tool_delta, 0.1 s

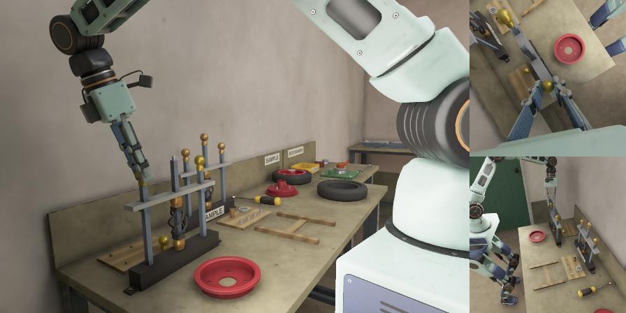R -200 119 626, 28 94 20, 60 -1 -80, 25. Base. Camera 369, 0 15 99, 100 3 0

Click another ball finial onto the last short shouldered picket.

R496500512500500500475 B500500500
